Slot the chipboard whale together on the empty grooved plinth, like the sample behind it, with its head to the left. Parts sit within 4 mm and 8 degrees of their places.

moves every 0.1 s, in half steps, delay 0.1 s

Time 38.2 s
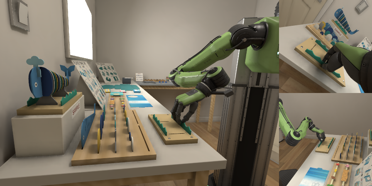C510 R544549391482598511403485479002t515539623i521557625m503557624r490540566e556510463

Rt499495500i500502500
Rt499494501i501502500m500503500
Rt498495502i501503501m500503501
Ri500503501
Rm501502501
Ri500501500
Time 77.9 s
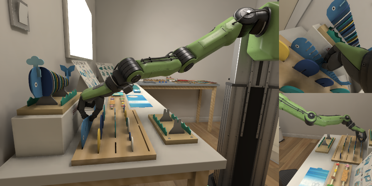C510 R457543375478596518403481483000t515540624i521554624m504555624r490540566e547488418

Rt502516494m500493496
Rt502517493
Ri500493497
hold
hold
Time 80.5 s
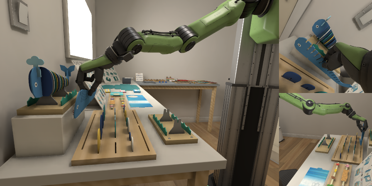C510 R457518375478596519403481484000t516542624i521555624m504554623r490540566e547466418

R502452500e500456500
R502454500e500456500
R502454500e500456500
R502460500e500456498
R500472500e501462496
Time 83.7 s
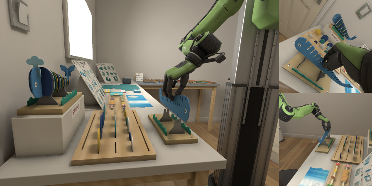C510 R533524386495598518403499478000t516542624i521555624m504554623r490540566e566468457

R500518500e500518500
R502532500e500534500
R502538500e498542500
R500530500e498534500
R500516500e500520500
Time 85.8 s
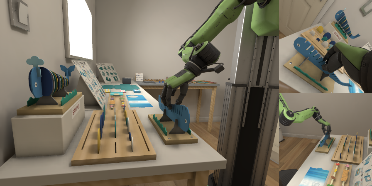C510 R533532386495598518403499478009t514536624i521559626m504561625r490540566e566476457

R500478500e500480500
R500472500e500472500
R500478500e500478500
hold
hold
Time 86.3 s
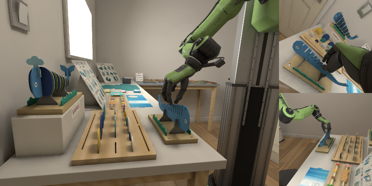C510 R533527386495598518403499478009t514536624i521559626m504561625r490540566e566471457

hold
hold
hold
R484478499501498506500t501497500i502502499m502501500
R462460496500496514500
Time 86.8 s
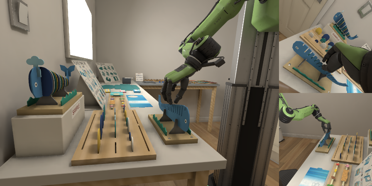C510 R533527386495598518403499478009t514536624i521559626m504561625r490540566e566471457

R431466478493498515500i502502500m502501500
R405484462488500514500m501500500
R390496453486502512500
R388500455484502510500
R385500459484502510500
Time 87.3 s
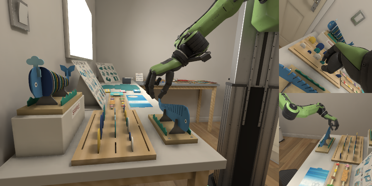C510 R517521380485598512403488477014t515533624i524562625m506562625r490540566e559466452

R385502463485502508500
R386504465483502505500
R390504469483502505500
R407502476487502504500
R428500484489502502500
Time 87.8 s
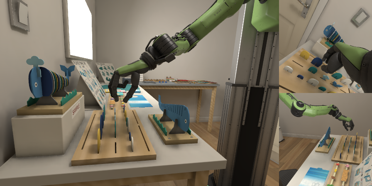C510 R483523368478598498404478482014t515533624i524562625m506561625r490540566e555465436

R451498490491500503500
R470498495
R486498500498500502500
hold
R498498502
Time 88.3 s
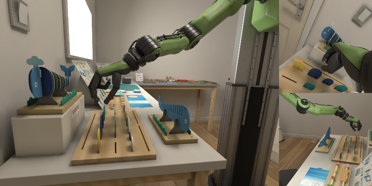C510 R471523364477597492404476484014t515533624i524562625m506561625r490540566e554463426

hold
R500498500
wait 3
R500504500
R500518500e500518500
R502534498e500538502
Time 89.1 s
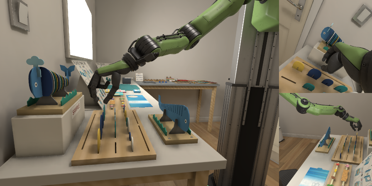C510 R471523365477597492404476484014t515533624i524562625m506561625r490540566e554463426

R502548498e500548500
R500550498e501546496
R500548500e500546498
R500536498e500540502
R500518500e500522502
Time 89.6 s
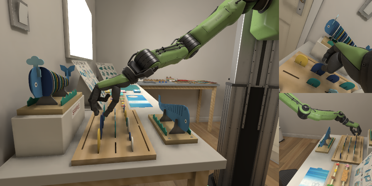C510 R471535365477597492404476484014t515533624i524562625m506561625r490540566e554474426

hold
hold
hold
hold
Rt500501500i498498500m499497500
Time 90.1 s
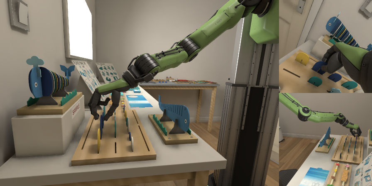C510 R471537365477597492404476484014t515533624i524562625m506561625r490540566e554477426

Rt500504500
Ri499497500
Rt500504500i499497499m499497499
Rt501505499i499496499m499497499
Rt501506499i499496499m499497499
Rm500497499
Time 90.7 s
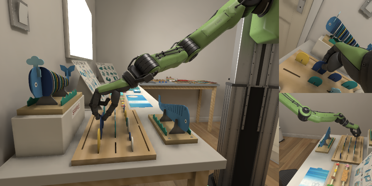C510 R471537365477597492404476484004t515538624i521557625m505557624r490540566e554477426

Rt501505499i500496499m500497500
Rt500505499
Ri500496499
Rt500506499i500495498m500496499
Rt500507498
R500498500t500510497m500495498
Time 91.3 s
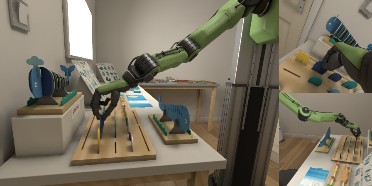C510 R471537365477597492404476484000t515540624i522555624m504554625r490540566e554477426

R500490500e500490500
R500474500e500474500
R500458500e500460502
R502446500e499456506
R502444502e499454506
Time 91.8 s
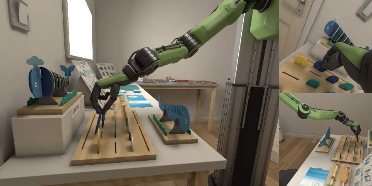C510 R471531364477597492404476484000t515541624i522555624m504554625r490540566e554472426

R500448502e499454504
R500456500e500456500
R500468500e503458494
R500484500e503474494
hold
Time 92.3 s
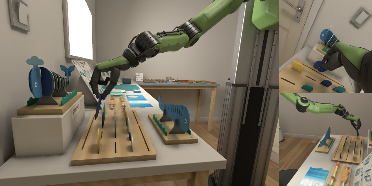C510 R471519365477597492404476484000t515541624i522555624m504554625r490540566e553460427

hold
hold
hold
R520500501499486506500
R540500505498472512500
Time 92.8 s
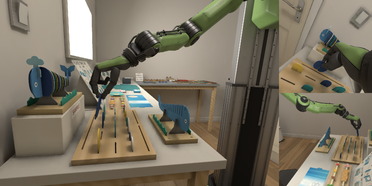C510 R471519364477597491405475483000t515541624i522555624m504554625r490540566e554459426

R561494512498458514500
R576486517500446514500
R586482518500440512500
R587476514501438506500
R587470511504438503500
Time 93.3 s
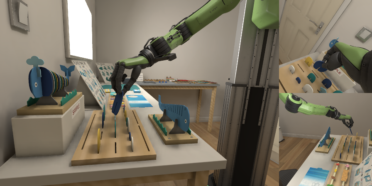C510 R489516368472594479425465444000t515541624i522555624m504554625r490540566e552455451

R586466506508438499500
R583464502511440496500
R578462495513440494500
R577464487517440493500
R576466480519442493500
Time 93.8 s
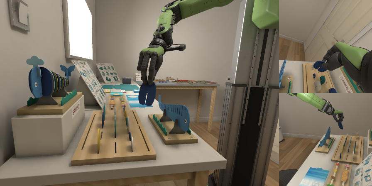C510 R509508368485596475461471412000t515541624i522555624m504554625r490540566e540428460

R579470479522442491500
R576474482522444491500
R568484493519450493500
R557494501517460495500
R542498505512472498500
